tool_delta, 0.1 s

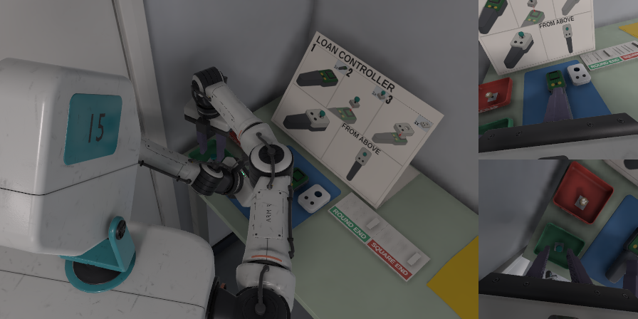R -63 1000 829, 0 100 0, 88 0 -48, 44. L 109 1005 724, 67 63 40, 51 1 -86, 0. Base. Camera 1051, 1 78 63, 100 -1 0

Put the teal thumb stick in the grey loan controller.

R503501512500500500496 L494501503500499500500 B500500500
